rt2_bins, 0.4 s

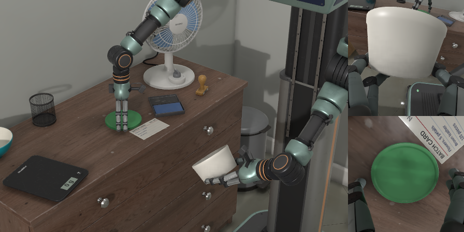R 248 -541 16, 3 2 -100, 77 64 3, 126, tips 0 -86 139, 12 85 140, -12 85 140. L 338 -39 59, 0 -89 -45, -99 -5 9, 78, tips 0 53 145, 12 -67 145, -12 -18 144. Camera 1503 748 1099, -66 -55 -52, -64 77 -1

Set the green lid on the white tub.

0 128 128 126 128 128 128 13 128 137 130 128 121 130 128 118 130 128 128 128 128 128 128 127 128 128 128 128 128 128 128 128 128
